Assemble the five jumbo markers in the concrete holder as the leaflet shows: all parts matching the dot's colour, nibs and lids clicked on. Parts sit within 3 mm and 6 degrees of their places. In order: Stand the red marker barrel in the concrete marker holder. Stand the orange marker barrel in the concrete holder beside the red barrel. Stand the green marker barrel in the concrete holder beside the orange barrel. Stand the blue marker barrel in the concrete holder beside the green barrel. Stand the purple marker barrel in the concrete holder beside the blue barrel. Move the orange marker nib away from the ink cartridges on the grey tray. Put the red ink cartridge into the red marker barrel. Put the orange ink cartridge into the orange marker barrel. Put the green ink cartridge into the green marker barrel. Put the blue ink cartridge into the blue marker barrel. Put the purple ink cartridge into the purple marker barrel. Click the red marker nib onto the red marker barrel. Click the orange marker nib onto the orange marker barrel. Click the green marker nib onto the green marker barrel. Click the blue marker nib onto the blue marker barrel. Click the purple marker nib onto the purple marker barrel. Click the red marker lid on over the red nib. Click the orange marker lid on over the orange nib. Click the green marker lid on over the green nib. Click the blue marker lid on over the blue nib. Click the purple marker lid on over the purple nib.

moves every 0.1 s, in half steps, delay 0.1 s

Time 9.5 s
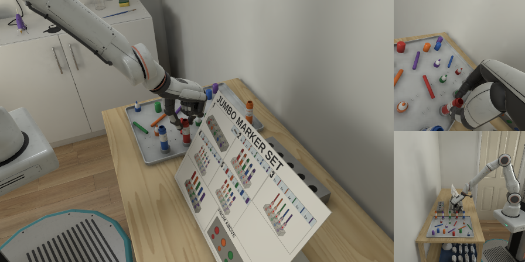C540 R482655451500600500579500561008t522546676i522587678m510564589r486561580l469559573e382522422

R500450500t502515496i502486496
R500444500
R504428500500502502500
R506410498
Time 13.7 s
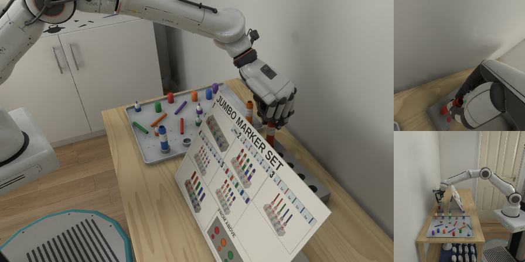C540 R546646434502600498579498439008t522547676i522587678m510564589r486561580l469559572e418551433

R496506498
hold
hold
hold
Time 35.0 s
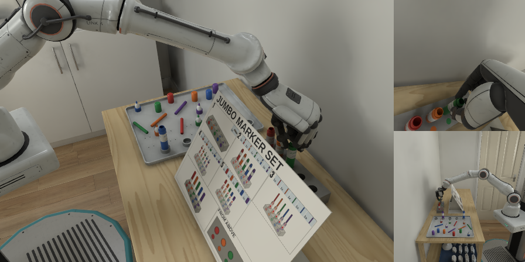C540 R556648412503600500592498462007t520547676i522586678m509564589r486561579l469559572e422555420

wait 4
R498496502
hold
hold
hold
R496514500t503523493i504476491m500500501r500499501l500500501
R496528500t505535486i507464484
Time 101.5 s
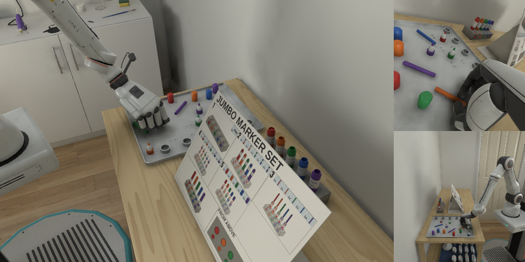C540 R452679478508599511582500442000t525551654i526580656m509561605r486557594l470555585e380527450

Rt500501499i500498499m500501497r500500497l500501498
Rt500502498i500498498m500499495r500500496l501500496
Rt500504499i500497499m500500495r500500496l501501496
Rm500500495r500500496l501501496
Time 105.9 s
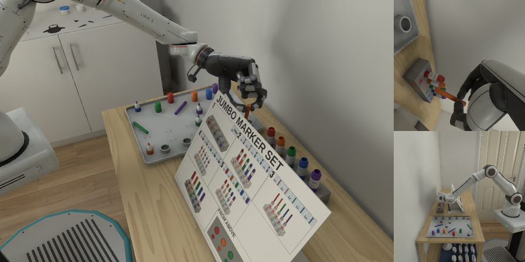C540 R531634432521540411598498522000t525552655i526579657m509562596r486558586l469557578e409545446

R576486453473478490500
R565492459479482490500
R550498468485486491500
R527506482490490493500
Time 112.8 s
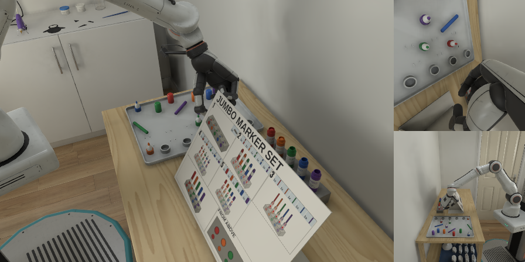C540 R502648443493571430573551545009t524545655i525589657m509562605r486557594l469556585e400534439

R449506514537502517500
R447508514539502515500
R445512516539502513500
R443512516539504511500
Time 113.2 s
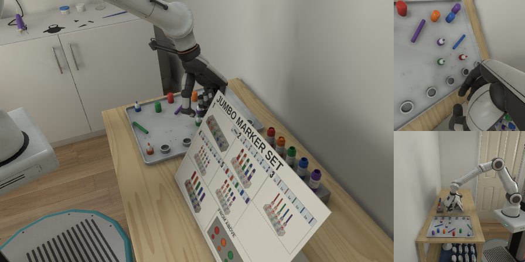C540 R490650448485586451567546559009t524545655i525589657m509562605r486557594l469556585e395530433

R439514518539504509500
R432516519540506507500
R426520521540510505500
R420524524538512503500
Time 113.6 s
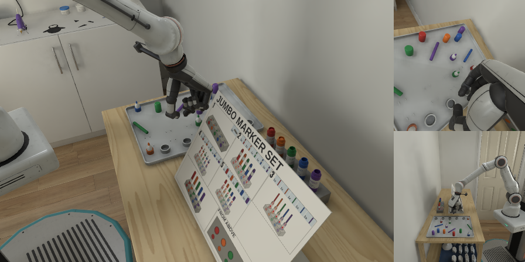C540 R477654454479595476565532569009t524545655i525589657m509562605r486557594l469556585e388526427

R412528528536514503500
R406532531530514502500
R407536533524512502500
R424532529516508503500
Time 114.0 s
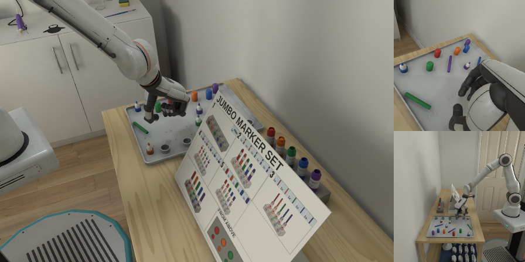C540 R459660462477597502571515569009t524545655i525589657m509562605r486557594l469556585e380522424

R447524518510506503500
R471512510
hold
hold
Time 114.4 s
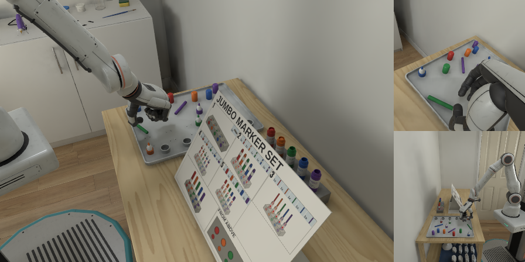C540 R447665467477597511574510566009t524545655i525589657m509562605r486557594l469556585e377521424

hold
hold
R488516503
R479532509
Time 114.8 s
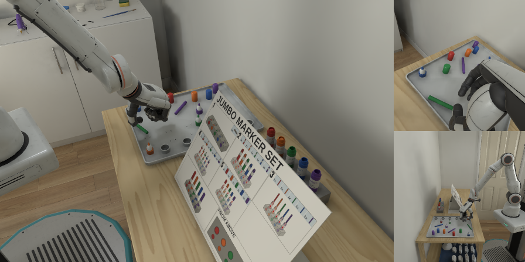C540 R447665467477597511574510566009t524545655i525589657m509562605r486557594l469556585e377521424

R481546507
R492550501
R498542500
R500526500
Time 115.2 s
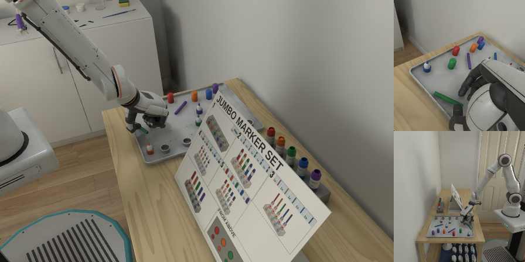C540 R444674469476597511574511567009t524545655i525589657m509562605r486557594l469556585e384523426

R498512498
hold
hold
hold
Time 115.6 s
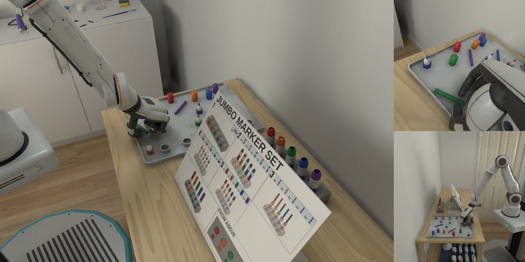C540 R445678468476597511574511566009t524545654i525589657m509562605r486557594l469556585e388525427

Rt500504500i500495500
hold
R500500500502500500500t500504500i500495500
Rt500503500i501494500
hold
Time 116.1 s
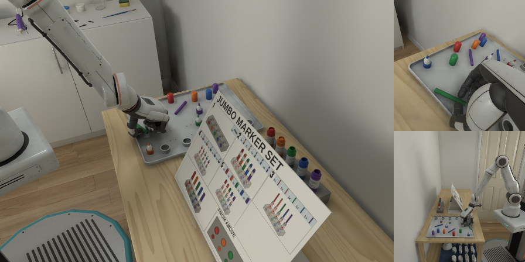C540 R445678468476597511574510566003t525549654i525584657m509562605r486557594l469556585e388525427

R498498500t500503500i501494499
Rt500503500i500494499
Rt500503500i500495500
Rt500500499i500499499
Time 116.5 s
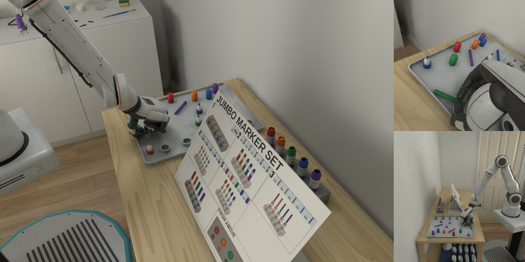C540 R445678469476596512574510567000t524552655i526578657m509562605r486557594l469556585e388525427

Rt501503498i501498498m500500497r500500497l501500497
Rm500500495r500500496l501501496
Rt500504498i500496498r500500496
Rm500500495r500500496l501501496
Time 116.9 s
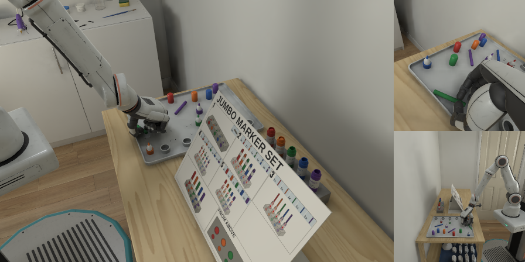C540 R445678469476596512574510567000t525552654i527578657m509562602r486557591l470556582e388525427

Ri500497499m500500496r500500496
Rt500502499i500498499m500500496r500501496l500501497
Rl500500498
Rr499502499
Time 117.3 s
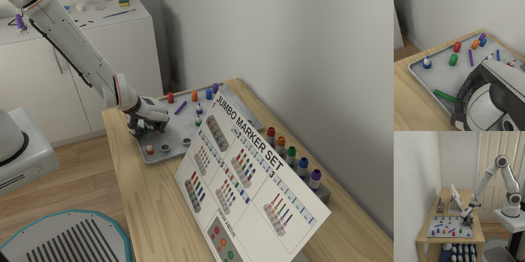C540 R445678469476596512574510566000t524552654i526578657m509562597r486557586l470557578e388525427

hold
R500498500
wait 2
R500500498
R500498498
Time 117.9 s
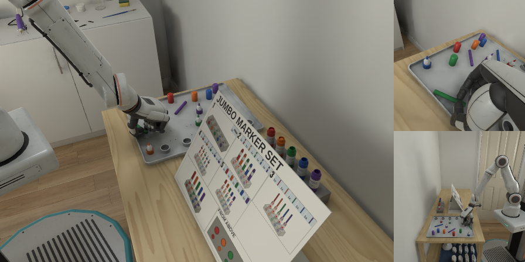C540 R445678469476596512574510566000t524552654i526578657m509562596r486559585l469557577e388525427

R500490500
R498484500
R498480500
R500480500
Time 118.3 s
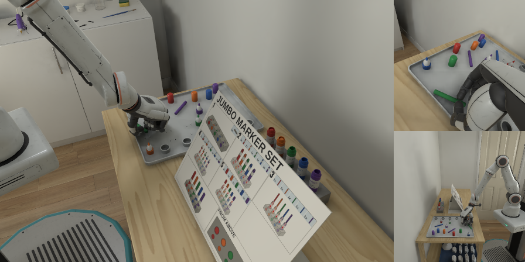C540 R445677469476596512574510566000t524552654i526578657m509562596r486559585l469557577e386524426

R500488500
hold
hold
R511484493t500503499i500497499m500500501l501500501
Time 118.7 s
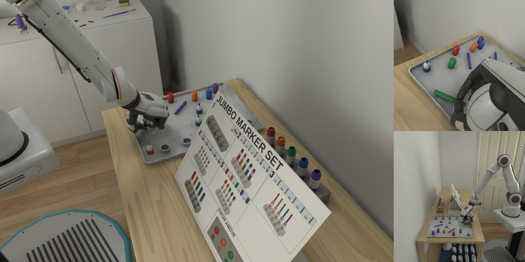C540 R445674469476596512574510566000t524552654i526578657m509562596r486559585l469557577e384523426

R523468486498500498500t501504498i501496498m500501499r500500499l501500499
R548458473496498496500t501505498m500501497r500501497l500501498
R569456465492496495500m500501496l500501497
R585454458488496497500m500501496r500501497l500501497
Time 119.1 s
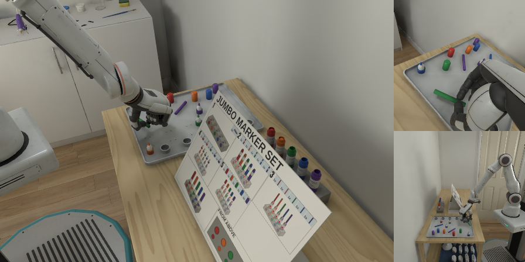C540 R450669466478597510574510567000t525552654i526577657m509563595r486559584l469558576e382522424

R589456456482494499500t500506497i501494497m500501497r500501497
R591456456476490498500t500507497l500501498
R591456458470490498500t500508496i501493496m500500499r500501498
R587460462464492495500t501509496i501492496m500500499
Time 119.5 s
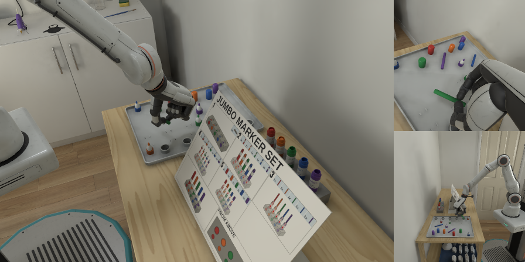C540 R469659455479598497571517569000t524552654i526577657m509564590r486560581l469559573e385524423

R581464466462494495500
R576466469460496493500
R570470473461498491500
R564474475461500489500
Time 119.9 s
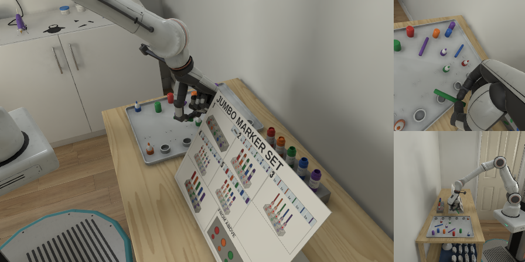C540 R487651446482594471569533565000t524552655i526577657m509564589r486561580l469559572e392527426

R562476474461502487500
R560476476461504483500
R558478476463504481500
R556480478465504481500
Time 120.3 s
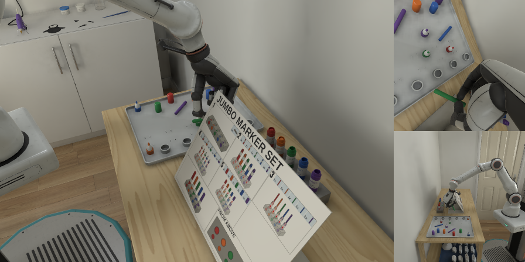C540 R502646438488584447574544552000t524552655i526577657m509564589r486561580l469559572e398531431

R556480476465504479500
R556482476466504477500
R554484476466504475500
R554484476468502474500
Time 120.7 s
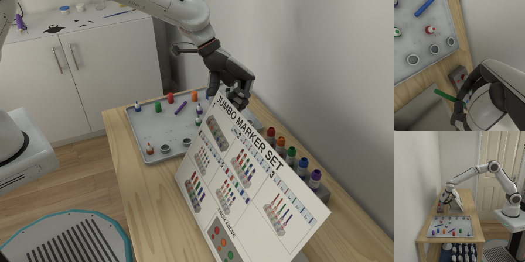C540 R515641431495570428582544537000t524552655i526577657m509564589r486561580l469559572e403536436

R558484474470502472500
R558486474472502470500
R560486472474500470500
R562486470474498468500
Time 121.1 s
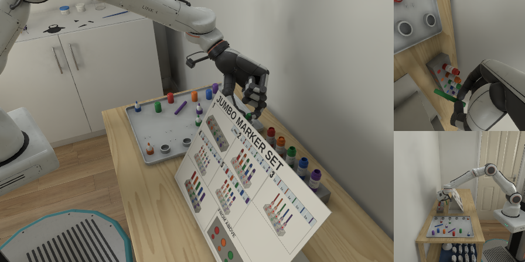C540 R528636424504553416591533525000t524552655i526577657m509564589r486561580l469559572e409542439

R565488467476498466500
R569490463479498464500
R569492461482496467500
R565494465484496471500
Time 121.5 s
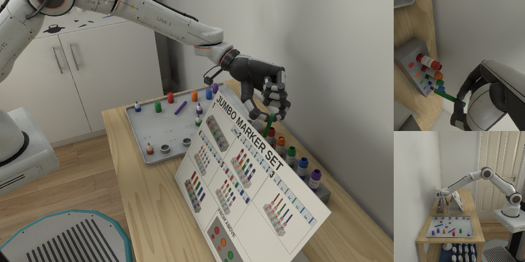C540 R544632416514537408597513520000t524552655i526577657m509564589r486561580l469559572e416551440

R554500470488496475500
R533508484493496485500
R511514493496496494500
R500510498
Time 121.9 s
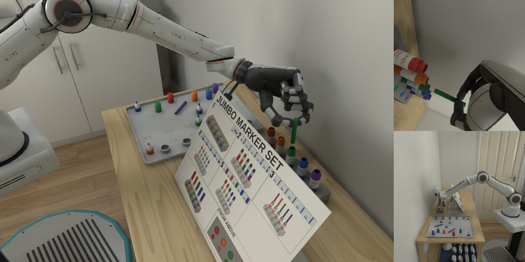C540 R556631410520527406598498520000t524552655i526577657m509564589r486561580l469559572e423560439

Rt500508496i501493496
Rt500505498i501496498m500500499r499501499
Rt500504498
Rm500500501r499500500
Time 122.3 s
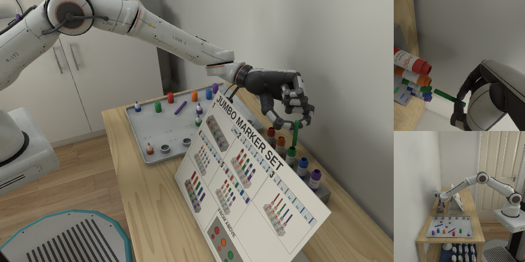C540 R557633410522526406598497522000t524552655i526577657m509564589r486561580l469559572e423561439

hold
R496498500r500500501
hold
R496496500
hold
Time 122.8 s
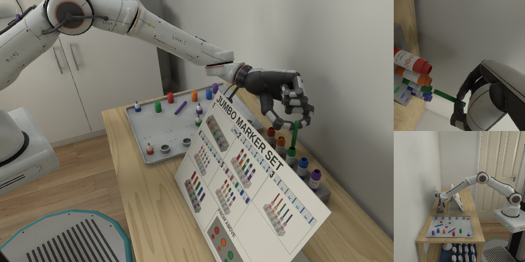C540 R556633410522526406598497522000t524552655i526577657m509564590r485561580l468559573e423560439

hold
hold
R496506500
R496512502
R498514502
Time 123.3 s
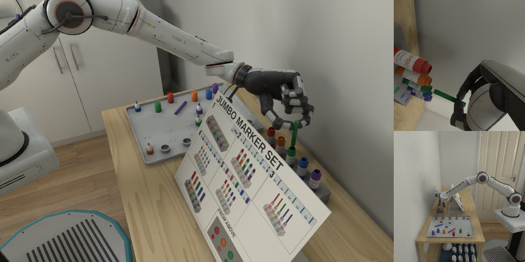C540 R556633410522526406598497522000t524552655i526577657m509564590r485561580l468559573e423560439

R498510500
hold
hold
R498498500
